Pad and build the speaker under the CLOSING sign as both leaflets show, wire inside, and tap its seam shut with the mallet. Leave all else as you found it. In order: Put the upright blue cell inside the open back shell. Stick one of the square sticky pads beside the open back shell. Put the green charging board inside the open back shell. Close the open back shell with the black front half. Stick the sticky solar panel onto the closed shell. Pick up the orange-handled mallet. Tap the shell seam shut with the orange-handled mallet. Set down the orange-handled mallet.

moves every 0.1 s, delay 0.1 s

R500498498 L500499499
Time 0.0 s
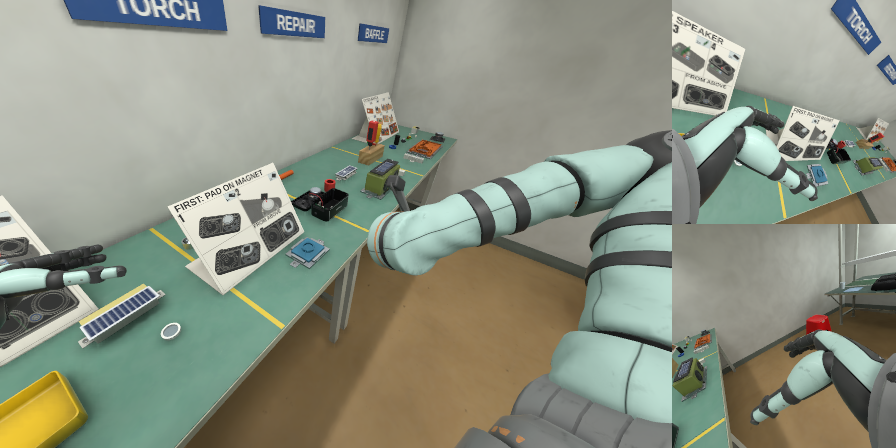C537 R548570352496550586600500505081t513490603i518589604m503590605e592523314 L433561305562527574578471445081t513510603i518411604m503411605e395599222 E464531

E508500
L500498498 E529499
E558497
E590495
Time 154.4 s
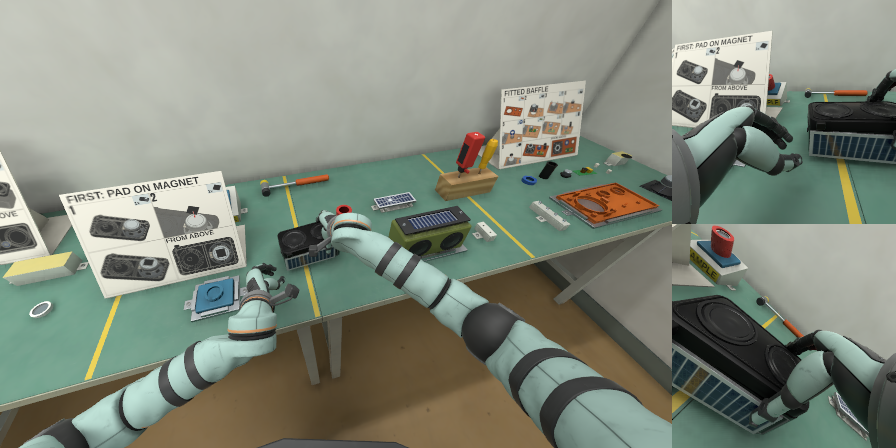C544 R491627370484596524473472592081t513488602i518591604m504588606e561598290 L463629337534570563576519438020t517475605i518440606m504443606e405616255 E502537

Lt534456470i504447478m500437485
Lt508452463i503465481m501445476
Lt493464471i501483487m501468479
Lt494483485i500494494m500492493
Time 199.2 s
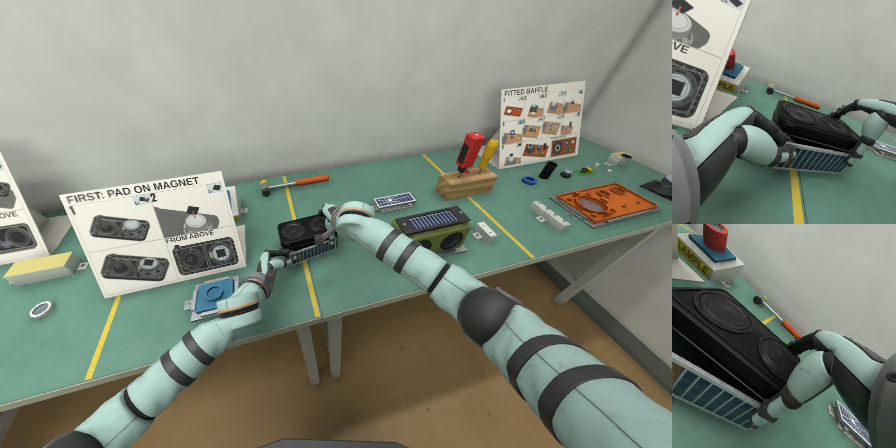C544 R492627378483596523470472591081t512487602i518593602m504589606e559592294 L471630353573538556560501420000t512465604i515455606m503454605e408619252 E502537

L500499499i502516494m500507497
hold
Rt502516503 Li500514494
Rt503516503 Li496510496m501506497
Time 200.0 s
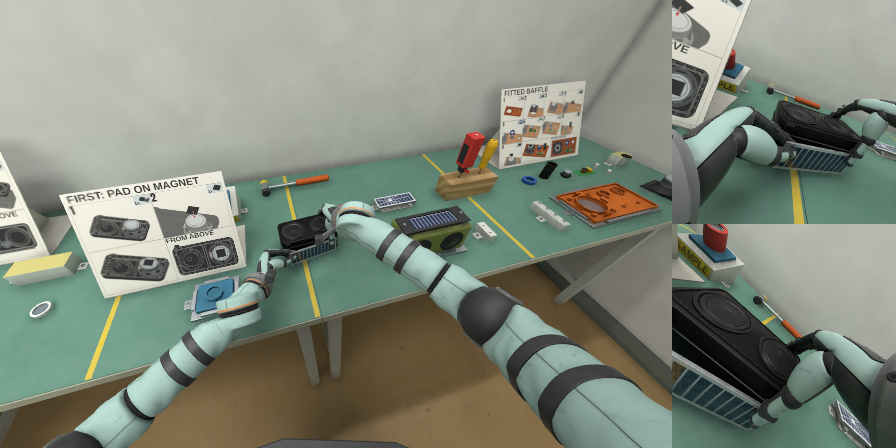C544 R493627378483596523470472591081t512487602i518593603m504589606e559592294 L471630353573538556560501420000t513465604i519455606m503453606e408619252 E502537

Li496510495
Rm499492501 L502499499
Ri499486504 L502500498
L501500498500498500500t502489496i498508497m501505498
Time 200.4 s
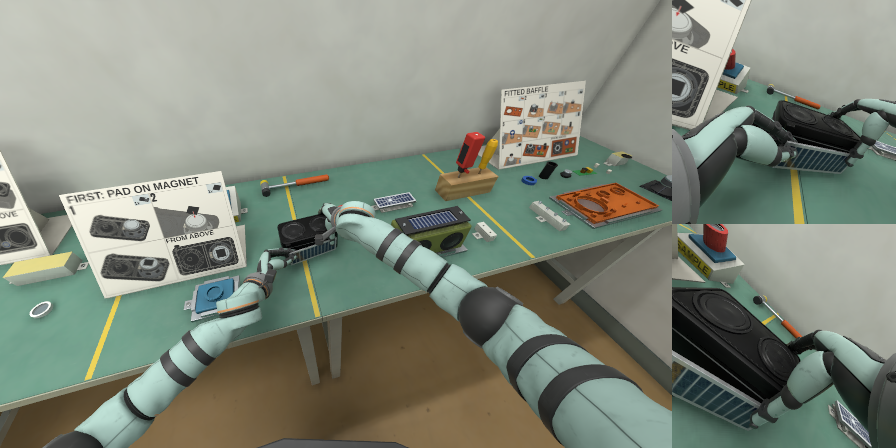C544 R493627378483596523470473591081t512487602i518593603m504589606e559592294 L471630353573538556560501420000t513465604i520455606m503454605e408619252 E502537

L502499497500495500500t501497499i500503499m500502499e510506496
L502499496501492500500t500501500i501500500m500500499e516509493
L502499496501491500500t500502500i501499500m500499500
L503499497500491500500t500501500i500501500m500501500
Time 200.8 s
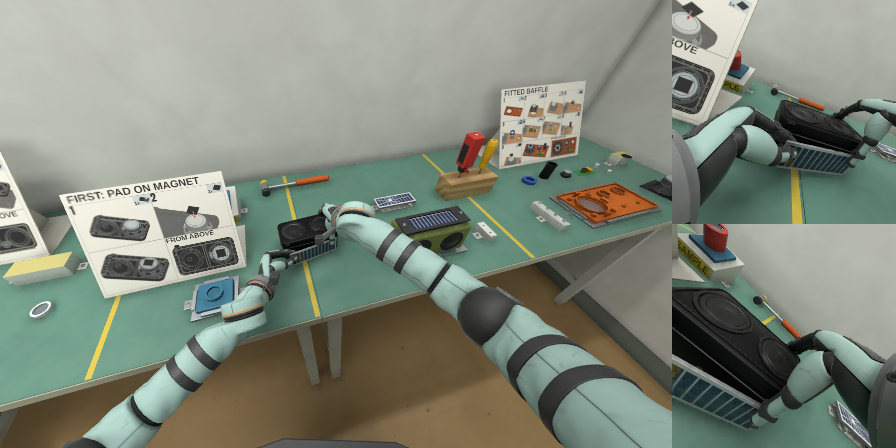C544 R492627378483596523470472591081t512487602i518593603m504589606e559592294 L471630353569538561566501425000t513465604i521454606m502452606e412621249 E502537

L503499497500491500500t500501500i500500499m500501499
L503499497500492500500t500504500i500497499m500498499
L501499497500495500500t500509500i498492498m501493498
Li498492498m501493498
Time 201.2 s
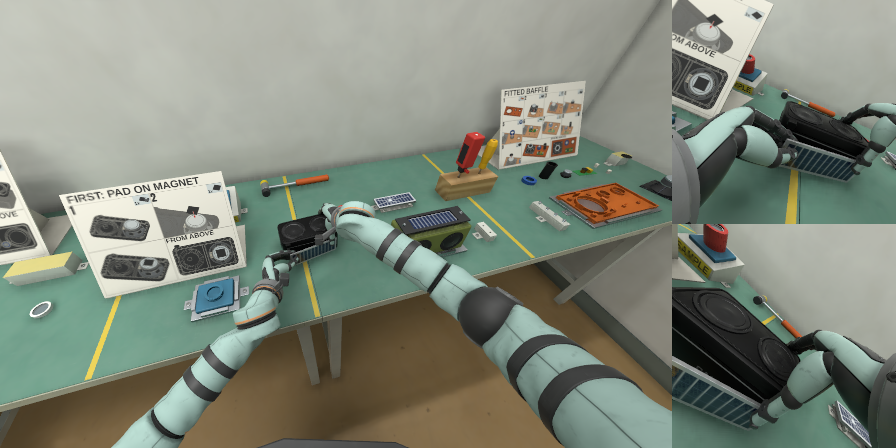C544 R492627378483596523470472591081t512487602i518593602m504589606e559592294 L472630352561538569575501434005t513467604i521451606m502449606e421625246 E502537

L497498497i496495498m501496498
Rt501516503 L495498497
Rt499516503m500492501 L494499497i497501500
L494499496i498502500m500502499
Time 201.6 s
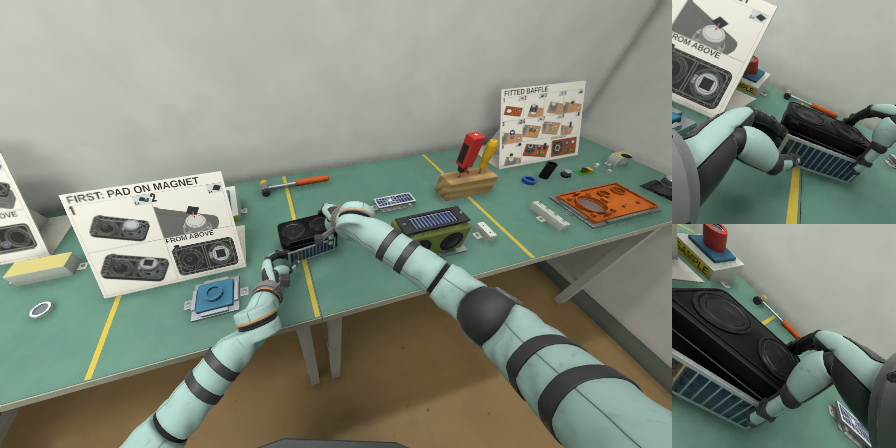C544 R492627378483596523470472591081t515487602i518592603m504589606e559592294 L471630351560538570576501435021t513475604i518442604m504440605e421625245 E502537

Rt496516503 L493498495i499503500m500503499
L492499495i499504500m500504499
Rt495516503 L489499493
Rt494516503 L486498491i500504500m500503501e487497493
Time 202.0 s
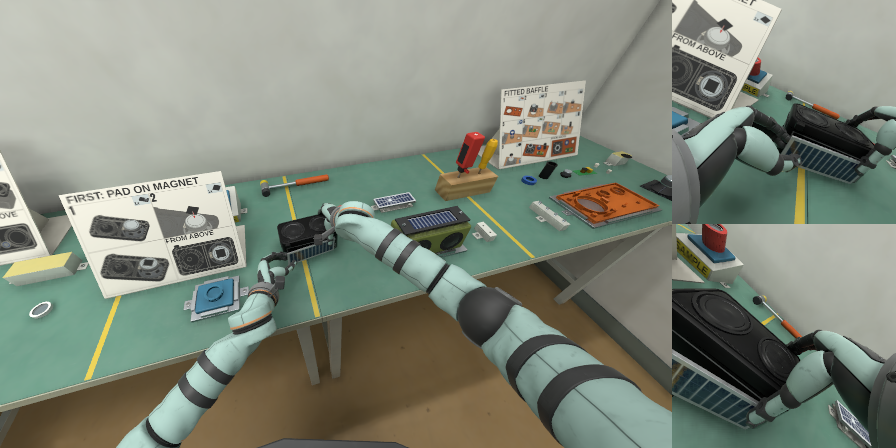C544 R492627378483596523471472592081t516486602i518592603m504588606e559592294 L469630350560538570576501434020t513475604i516443605m504443604e419625243 E502537

Ri500487504 L485498490i501503500
L488499491i502501500
Rm501494500 L492499494
Rt495515502 L496499497i501499500
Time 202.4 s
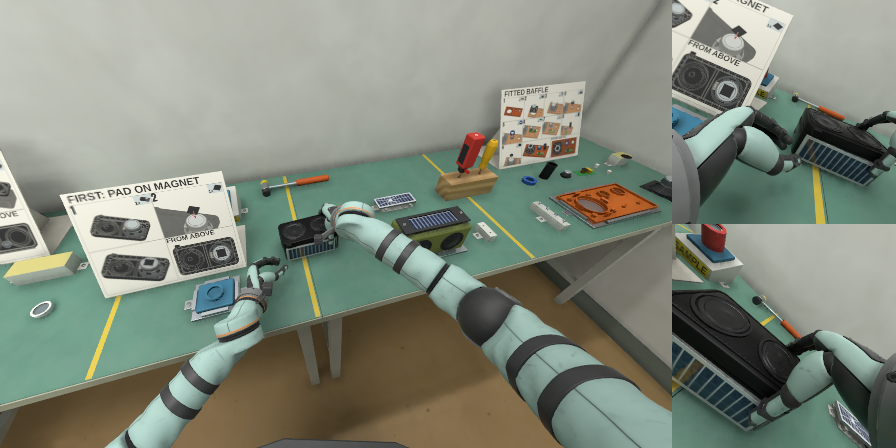C544 R492627378483596524471472592081t514488602i517591603m503587606e559592294 L463630346560538570576501435017t513475604i517447605m504446605e414624239 E502537

hold
Rt494515502 L500499499
Rm500493501
hold
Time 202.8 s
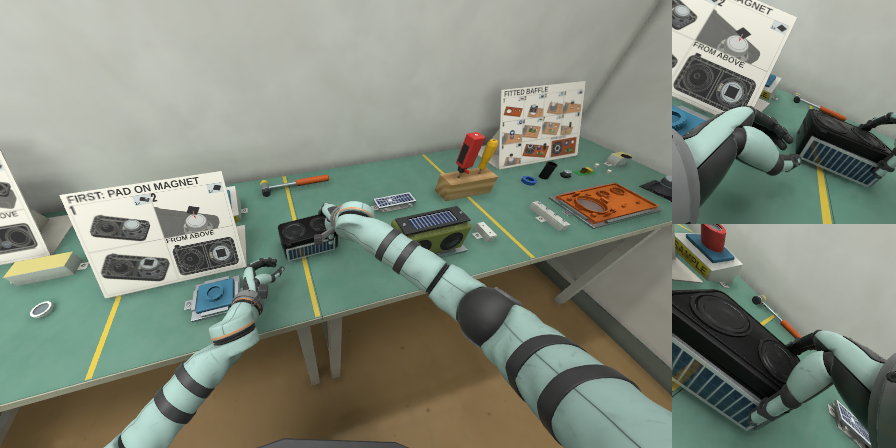C544 R492627378483596524471472592081t514488603i518591603m504588606e559592294 L461630345560538570576501435017t513475604i518446605m504446605e413624238 E502537

hold
hold
Rt494515502i500488504
Rt493515502m501492501 L501499501
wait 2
Rt494514502 L501498499
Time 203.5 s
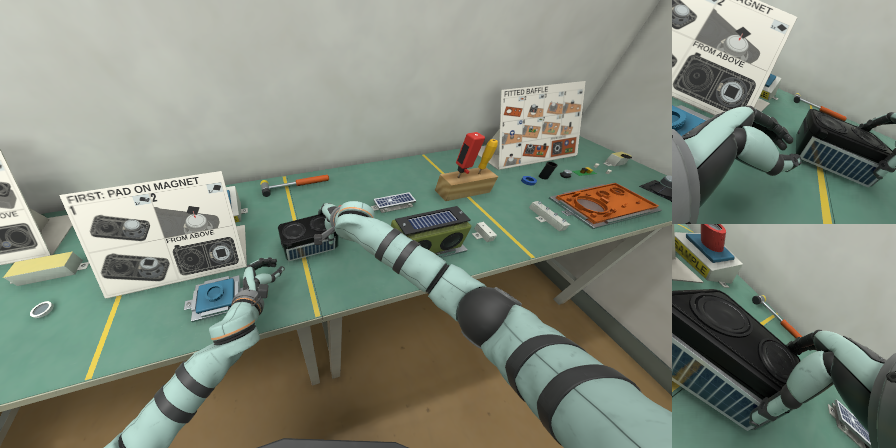C544 R492627378483596523471473592081t513488603i518591603m504588606e559592294 L462631346560538570576501435017t513475604i518446605m504446605e413624238 E502537

hold
hold
L501499500
hold
hold
hold
hold
hold
hold
hold
hold
hold
hold
hold
Ri500489504
hold
hold
hold
hold
hold
hold
hold
hold
hold
hold
hold
hold
Rt495513502m500491501
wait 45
Rt495512502
R501499499500500500500
hold
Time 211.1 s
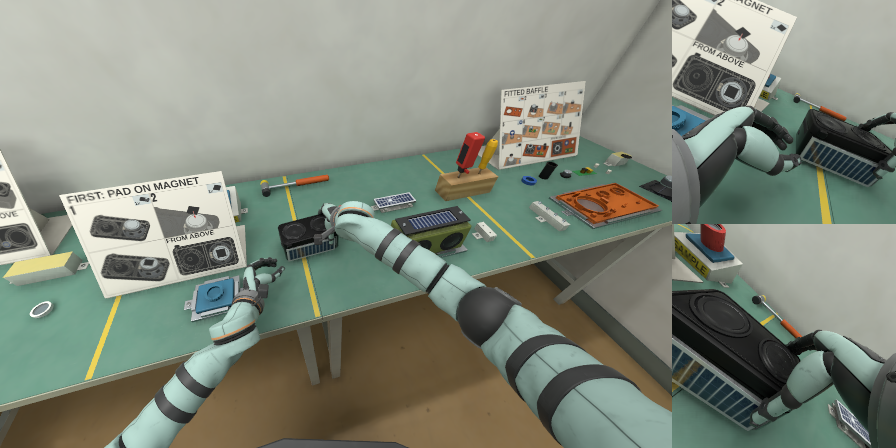C544 R492627378483596523471473592081t513488603i518591603m504588606e559592294 L462630346560538570576501435017t513475604i518446605m504446605e413624238 E502537

hold
R501499499i500490503
R501498499500500500500t496513502
hold
hold
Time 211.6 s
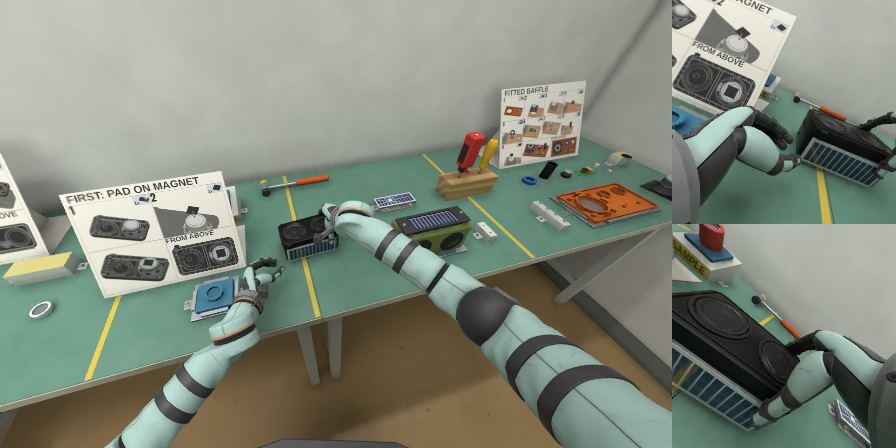C544 R492627378483596523472473592081t511488602i518591603m504588606e559592293 L462630345560538570576501435017t513475604i518446605m504446605e413624238 E502537

Rt497513502
hold
Rt498507501i500495502m500495500
Rt500501500i500499500m500499500
Rt500499500i500501500m500501500
Rt500498499i500502499m500501499
Rt500499500i500503499m500502499
Rt500499500i500504498m500503498
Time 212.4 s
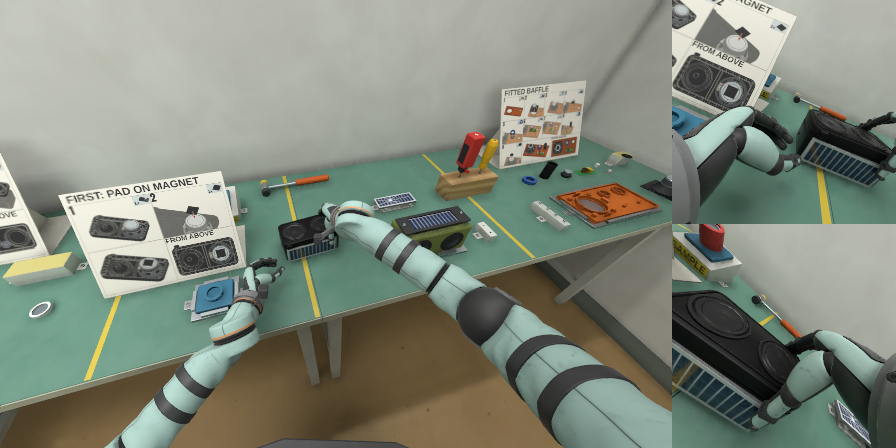C544 R492627378483596523472473592081t512485601i518592603m504589606e559592293 L462630345560538570576501435017t513475604i518446605m504446605e413624238 E502537

Rt500495497i500509494m500509495
Rt500493496i500507495m500509495
Rt501496497i500504497m499505497
Rt501500499i500500498m499500499
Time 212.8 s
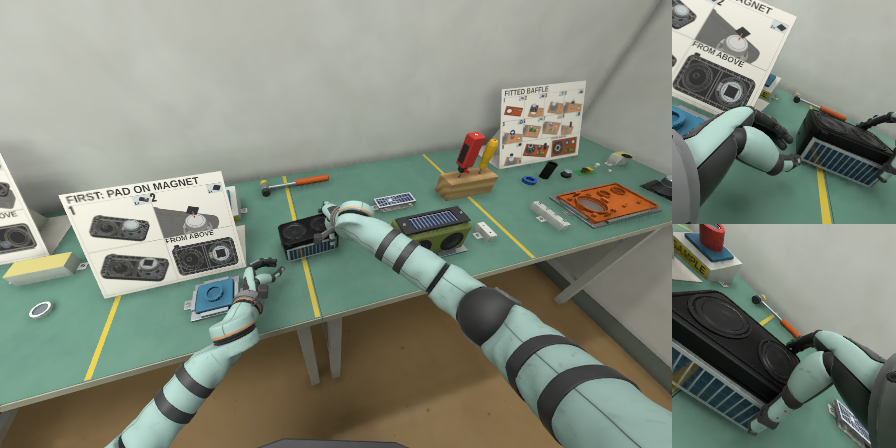C544 R492627378483596523472473592081t512481599i518597601m504597602e559592293 L462630345560538570576501435017t513475604i518446605m504446605e413624238 E502537

Ri500500499
Rt500502501
hold
hold
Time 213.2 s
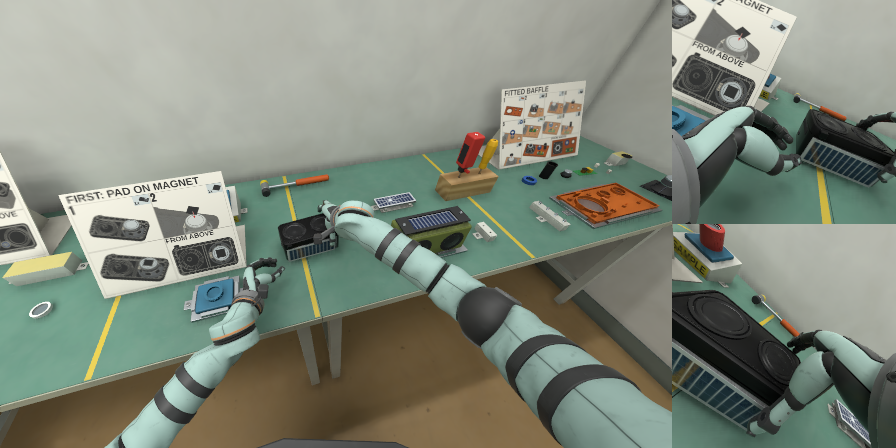C544 R492627378483596523472473592081t513481599i518597600m503597601e559592293 L462630345560538570576501435017t513475604i518446605m504446605e413624238 E502537

R500499499
R501501499501499500500
R500502499
R498501498
R495499497
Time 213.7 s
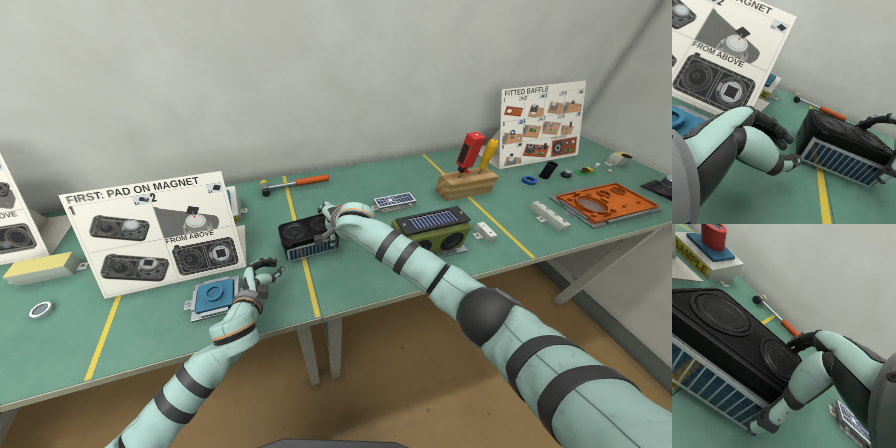C544 R492628378483596524471472592081t512481599i518597600m503597601e559593293 L462630345560538570576501435017t513475604i518446605m504446605e413624238 E502537

R492499496500499500500
R488499494500498500500
R483500493500497500500
R481500493500497500500
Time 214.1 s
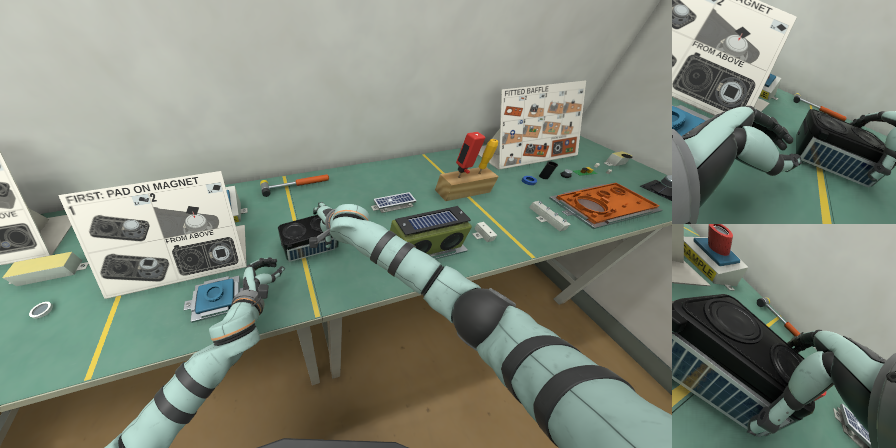C544 R488628376483596523469472591081t512481599i518597600m503597601e556593293 L462630345560538570576501435017t513475604i518446605m504446605e413624238 E502537

R482499493500497500500
R484499493i500495503m500496503
R488499494500499500500
R492499496i500494503m500495503
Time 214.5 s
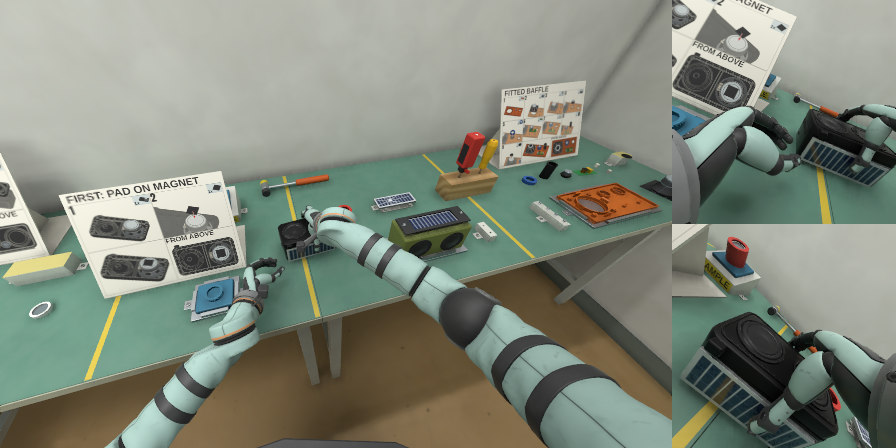C544 R480629374482596522466472590081t512481599i518596600m503596601e551592293 L462630345560538570576501435017t513475604i518446605m504446605e413624238 E502537

Ri500494503m500495503
Ri500499500m500495502
Rm500495501
Rm500494500
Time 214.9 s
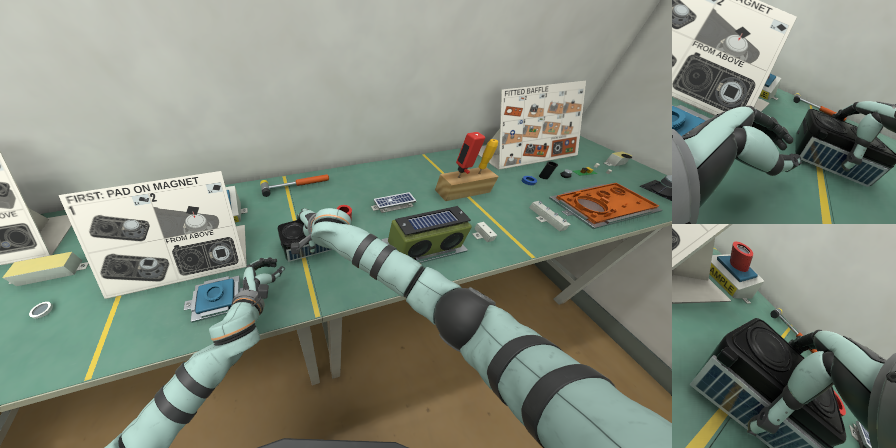C544 R478629373482596523465472590081t512482599i518594602m503590605e549592293 L462630345560538570576501435017t513475604i518446605m504446605e413624238 E502537

hold
Rm500495500
Rm500495500
Rt501502501i500496502m500499500
Rt500509503i500490503m500498500
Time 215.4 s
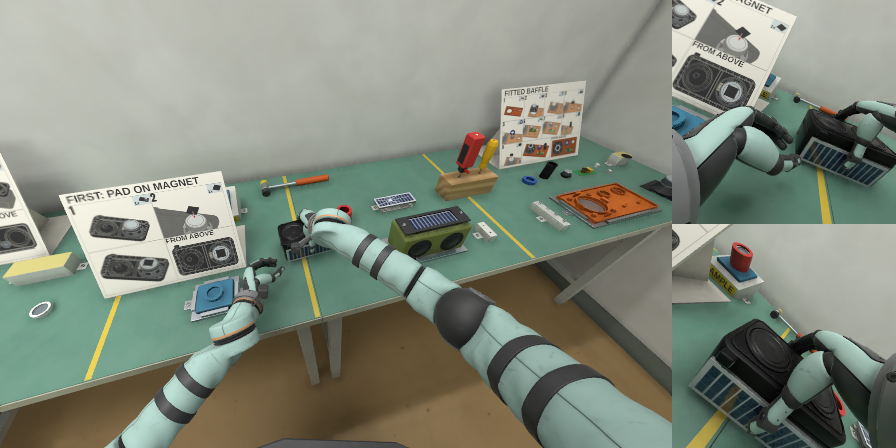C544 R478629373482596523465472590081t512481599i518594602m503583605e550592293 L462630345560538570576501435017t513475604i518446605m504446605e413624238 E502537

Rt500516505i499486505m500495501
Rt500520505i499483505m500492501
Rm500491500
Rt500509502i500491503m500495500 L500496499
